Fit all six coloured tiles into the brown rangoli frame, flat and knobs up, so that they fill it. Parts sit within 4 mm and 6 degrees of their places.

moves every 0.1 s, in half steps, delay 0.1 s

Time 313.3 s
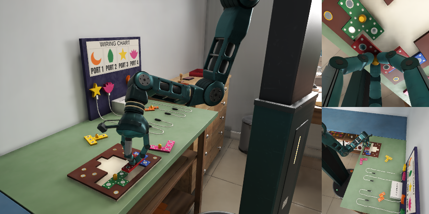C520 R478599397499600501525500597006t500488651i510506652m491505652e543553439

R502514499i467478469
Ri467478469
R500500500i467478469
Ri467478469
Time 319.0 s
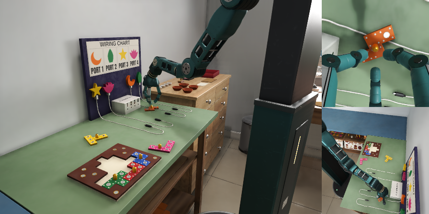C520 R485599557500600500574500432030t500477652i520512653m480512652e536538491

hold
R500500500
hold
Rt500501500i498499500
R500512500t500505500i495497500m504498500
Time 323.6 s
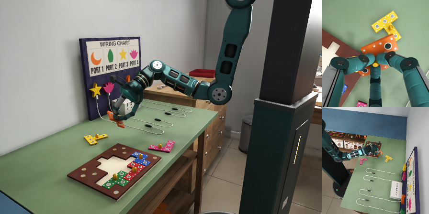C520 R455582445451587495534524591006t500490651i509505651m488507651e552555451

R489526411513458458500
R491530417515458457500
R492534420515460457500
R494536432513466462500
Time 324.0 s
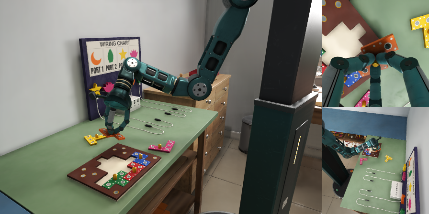C520 R454589426483598495508506599006t500490651i509505651m488507651e530548447

R496538444509472472500
R499540458506478481500
R501542472503484489500
R499538485501492496500i467482470m534481470
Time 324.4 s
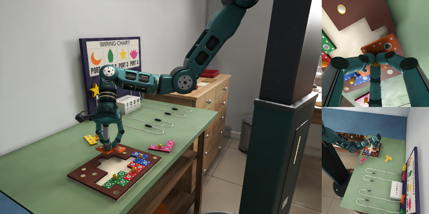C520 R454598417500600500491500600006t500490651i509505651m488507651e518542442

R499528492500496500500i467482470m534481470
R501518497t500525483i467483471m533482471
Rt500520488i473486479m528485479
Rt500518490i475487482m525486482
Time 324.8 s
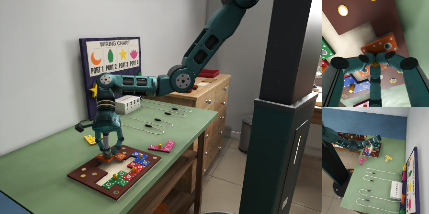C520 R454602416500600500489500599006t500490651i509505651m488507651e518541442

Ri475487481
Rt500518489i475487481m525486481
R498500501500502500500i475487481m525486481
R496502499500506500500i475487481m525486481
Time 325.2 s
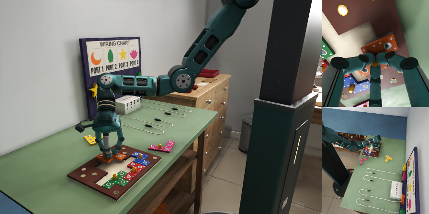C520 R454602416500600500490500600006t500489652i509505651m488507651e518541442

R496506499500506500500i475488481m526486481
R500508500i475488481m526486481
R500508500i475488481m526486481
R500510500i475488481m526486481
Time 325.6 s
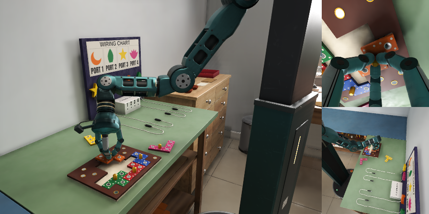C520 R454604416500600500493500600006t500489652i509505651m488507651e518541442

R500512500i475488481m526486481
R500512500i475488481m526486481
R500508500i475488481m526486481
Ri475488481m526486481
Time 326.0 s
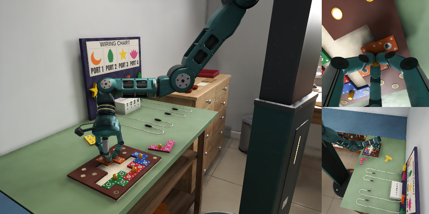C520 R453606415500600499493501600006t500490651i509505651m488507651e517541442

Rt500521487i472486478m529485478
Rt500524485i469484474m531483474
Rt500526482i466483470m534481470
Rt500514492i481490487m519489487
R501502502t500499500i500500501m500500501
R501500502i501500500m499500500
Rt500499500i501501500m499501500
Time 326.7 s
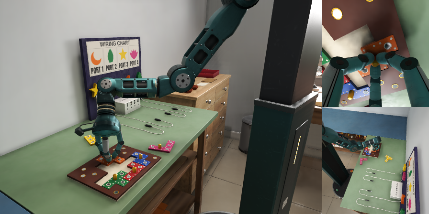C520 R453605416500600499493501600010t500487652i510506652m487508652e517541442

Rt500499499i501501499m499501499
R500500500t500498500i502501500m498501500
R500490500t500490500i509505500m492505500
R497474503500502500500i511506500m491505500
R490462508498506507500i508504500m495503500
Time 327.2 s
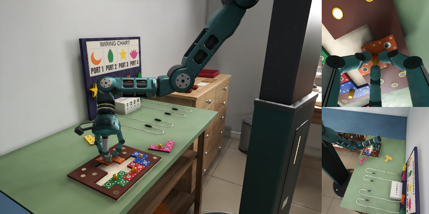C520 R453603416500600500493500600025t500479652i517510652m481511652e518541442

R482456515495512516500i503502501m499500501
R472460524491518530500t500499501
R463466534487526544500
R459474541483530550500
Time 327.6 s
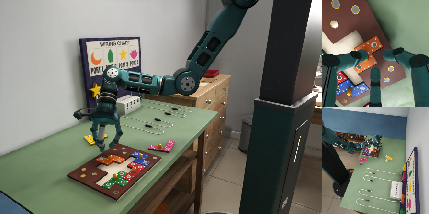C520 R447594421478597495506507600030t500477653i520512653m480512653e526546445

R458482546480532553500
R456492551479532551500
R458498556479534545500
R459502566480538530500
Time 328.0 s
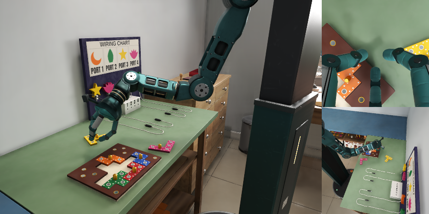C520 R436591432443582491524527593030t500477653i520512653m480512653e539552450

R461508572481542506500
R464510569482540485500
R473510559487536468500
R482510552492532456500
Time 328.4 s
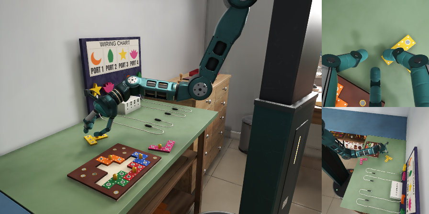C520 R429593447448585497552534578030t500477653i520512653m480512653e534550453

R487510549492530450500
R492510545494530451500
R496512537496526455500
R497512530497522461500
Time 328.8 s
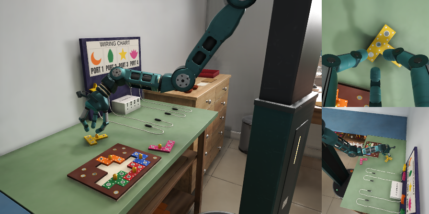C520 R428596456481598500576515563030t500477653i520512653m480512653e518541456

R499508523497518467500
R501508516499512477500
R503508514500508487500
R501508510502506493500
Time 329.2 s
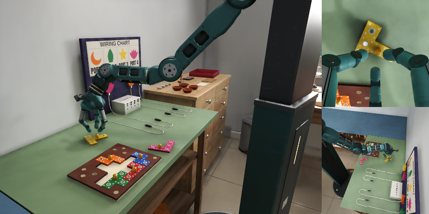C520 R429599460499600499584501554030t500477653i520512653m480512653e509534459

R501504504501504497500
hold
hold
hold
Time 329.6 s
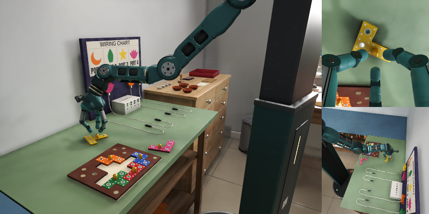C520 R429599461500600500585500553030t500477653i520512653m480512653e509533459

R500516500t500506500i495497500m505497500
R500532500
R498532501t500506500i495497500m505497500
R498526501t500506500i495497500m505497500
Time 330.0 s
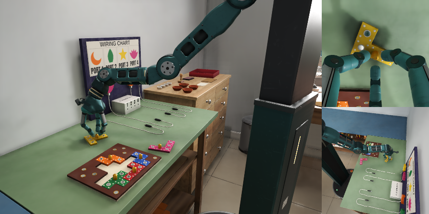C520 R429604461500600500585500553020t500482653i516509653m484509653e507532459

R500516500t500506500i495497500m505497500
R500508500t500506500i495497500m505497500
Rt500506500i495497500m505497500
Rt500506497i493496496m507496496
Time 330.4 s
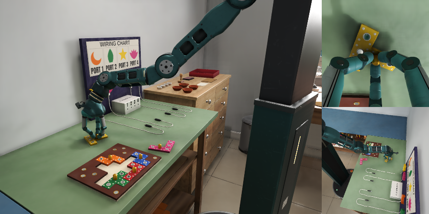C520 R429606461500600500585500553010t500488654i512507654m488507654e507531459

Rt500517490i479488485m521488485
Rt500526481i468481472m533481472
Rt500529479i465480468m535480468
Rt500528480i466480469
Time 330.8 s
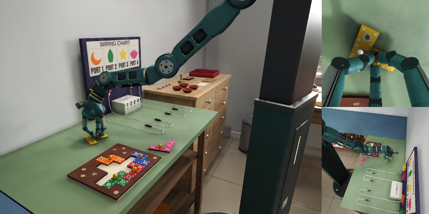C520 R429607461500600500585500553006t500490652i510506652m489506652e507532459

hold
Rt500527481
R500496500
R500486500
R501472497501498502500
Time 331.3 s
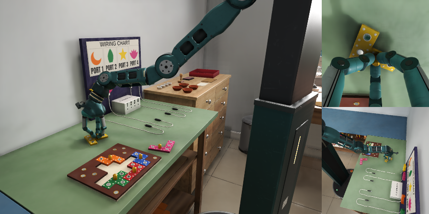C520 R429606461500600500585500553006t500490652i510506652m489506652e507532459

R504460492500498506500
R508454485499496511500
R511450475500494525500
R518448466498492539500
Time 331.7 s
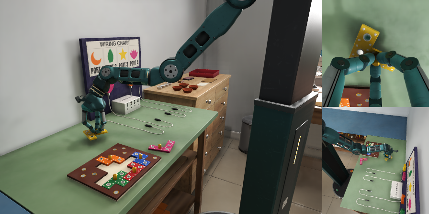C520 R429597459493600500583506555006t500490652i510506652m489506652e516540457

R527452455497488549500
R532458445498486558500
R542468436496486558500
R550476429495484554500
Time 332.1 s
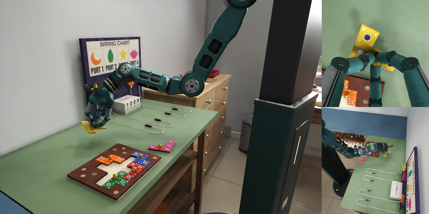C520 R435587448456590497570536562006t500490652i510506652m489506652e540552451

R558484422497482535500
R565492415499480509500
R563502418504482482500
R560510427508484460500
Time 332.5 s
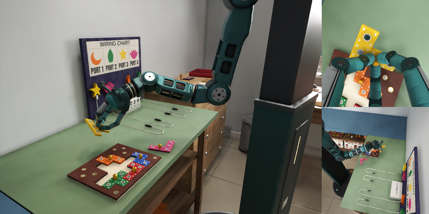C520 R447583430442581489553548569006t500490652i510506652m489506652e555556448

R559520438512486448500
R558528445515486442500
R552536453515488444500
R544542462516490453500
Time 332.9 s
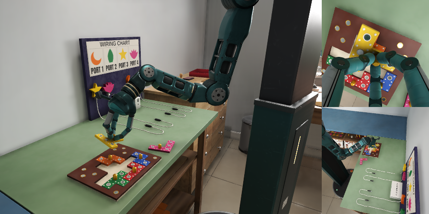C520 R461589417477597493559519579006t500490652i510506652m489506652e546554444

R535546472512492466500
R525548481508496480500
R516542491503498491500
R508530497
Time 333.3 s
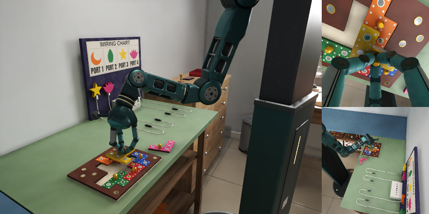C520 R468599412500600501557500582006t500490652i510506652m489506652e542553442

R503516501
hold
Ri466482470m535480469
Ri466482469
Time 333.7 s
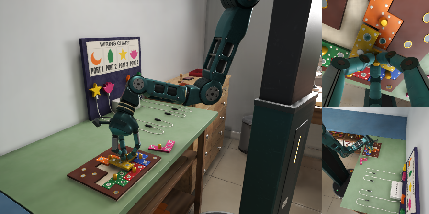C520 R469602412500600500557500582006t500490652i510506652m489506652e542553442

Ri466482469
R499502498i466482470
R497504497499498498500i466482470
R497504499i466482470
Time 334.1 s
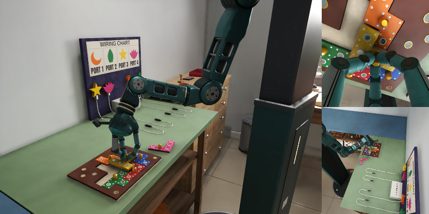C520 R469603411501600500557500582006t500490652i510506652m489506652e542553442

R498506501i466482470
R500510500i466482470
R500510500i466482470
R502510499i466482470
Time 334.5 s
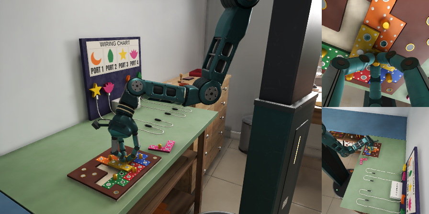C520 R468604411501600500556500583006t500490652i510506652m489506652e542553442

R500510500i466482470
R500508500i466482470
Ri466482470
Ri466482470
Ri466482470
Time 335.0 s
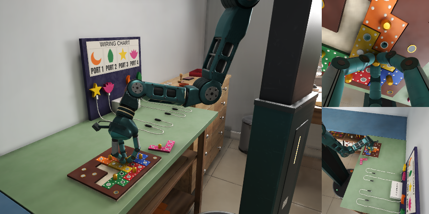C520 R469606411501600500556500583006t500490652i510506652m489506652e542553442

Rt500523485i469484476m531483475
R500502500t500510495i486493492m515492492
Rt500499500i500500501m500500501
R500500500t500499500i501500500m499500500
Rt500499499i501501499m499501499
Rt500499499i501501499m499501499
R500498500t500496499i503502499m497502499
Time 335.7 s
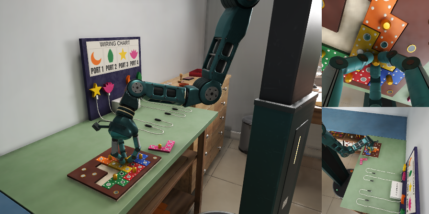C520 R468606411501600500556500583011t500487652i512507652m487507652e542553442

R501488502497502503500t500489500i509505500m491505500
R502476506496502508500
R506472511489506518500t500494501i505503501m495503501
R507472515483508531500
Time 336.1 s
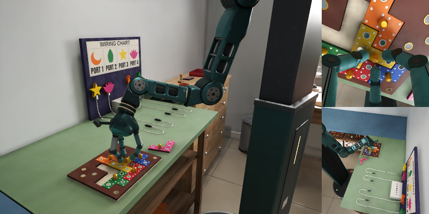C520 R469601412494600496558507581030t500477652i520511652m479512652e546554444

R514476523480510542500
R522478528479514551500
R534480539482518552500
R544482549487522549500
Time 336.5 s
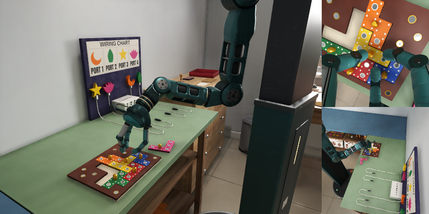C520 R472596418459590484558539572030t500477652i520512653m479512653e571556449

R551486551497524522500
R552492548505522490500
R548496543510518467500
R547500541510518454500
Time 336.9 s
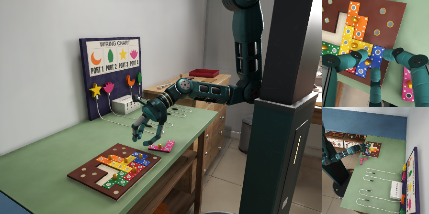C520 R484594428458590492568537563030t500477652i520512653m479512653e585554450

R547502539509518451500
R545506534508514453500
R539510527504512461500
R532514521502510468500
